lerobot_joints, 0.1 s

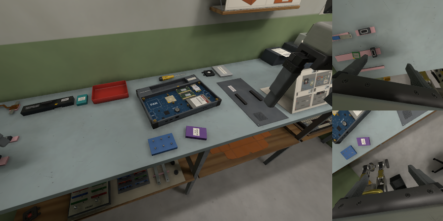R joints -14 121 38 126 -54 88 -131, 306 -263 1140, 0 0 -100, 0 -100 0, 110. L joints 82 94 -84 102 -90 88 0, 339 501 977, 0 0 -100, -14 -99 0, 106. Torso joints 438. Base. Camera 120 -2 1312, 69 -2 -73, -3 -100 0
{"right_j1.pos": -14.0, "right_j2.pos": 121.0, "right_j3.pos": 37.7, "right_j4.pos": 125.7, "right_j5.pos": -53.9, "right_j6.pos": 88.0, "right_j7.pos": -130.7, "right_grip.pos": 100, "left_j1.pos": 81.9, "left_j2.pos": 93.7, "left_j3.pos": -83.5, "left_j4.pos": 101.6, "left_j5.pos": -89.9, "left_j6.pos": 88.3, "left_j7.pos": -0.1, "left_grip.pos": 97, "t1.pos": 438.3, "forward.pos": 0.0, "left.pos": 0.0, "turn_left.pos": 0.0}

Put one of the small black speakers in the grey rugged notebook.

{"right_j1.pos": -14.1, "right_j2.pos": 121.0, "right_j3.pos": 37.6, "right_j4.pos": 125.6, "right_j5.pos": -53.9, "right_j6.pos": 88.0, "right_j7.pos": -130.8, "right_grip.pos": 100, "left_j1.pos": 81.9, "left_j2.pos": 93.3, "left_j3.pos": -83.5, "left_j4.pos": 101.4, "left_j5.pos": -90.0, "left_j6.pos": 88.4, "left_j7.pos": 0.1, "left_grip.pos": 96, "t1.pos": 438.3, "forward.pos": -0.4, "left.pos": 0.1, "turn_left.pos": 1.0}
